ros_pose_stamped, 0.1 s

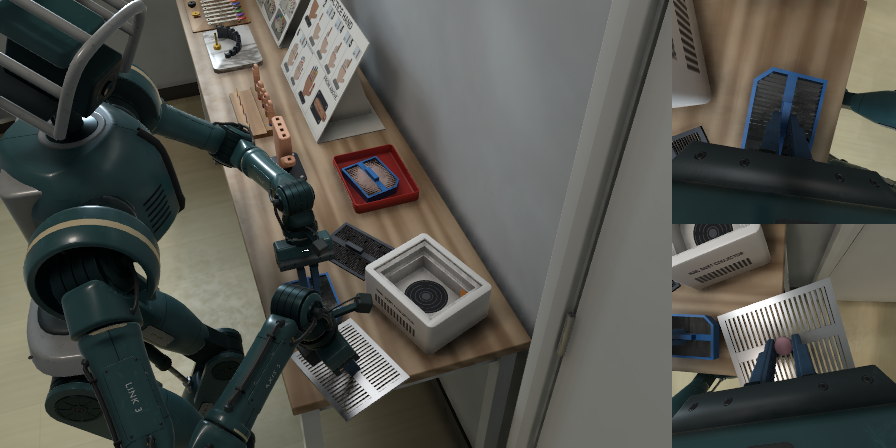R 397 -251 125, 36 13 -93, 36 -93 1, 23. L 368 -18 45, 3 -36 -93, -99 -10 0, 11. Base. Camera 296 -940 1095, 10 72 -68, 98 -18 -5
right_pose: {position: {x: 0.3973, y: -0.2510, z: 0.1247}, orientation: {x: -0.965, y: -0.178, z: -0.190, w: 0.032}}
right_gripper: {position: 0.0225}
left_pose: {position: {x: 0.3679, y: -0.0179, z: 0.0452}, orientation: {x: 0.731, y: -0.658, z: 0.135, w: 0.124}}
left_gripper: {position: 0.0109}
base: {forward: 0.0000, left: 0.0000, turn_left: 0.000}

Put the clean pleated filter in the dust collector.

right_pose: {position: {x: 0.3972, y: -0.2510, z: 0.1253}, orientation: {x: -0.965, y: -0.178, z: -0.191, w: 0.032}}
right_gripper: {position: 0.0004}
left_pose: {position: {x: 0.3718, y: -0.0191, z: 0.0837}, orientation: {x: 0.739, y: -0.648, z: 0.136, w: 0.122}}
left_gripper: {position: 0.0000}
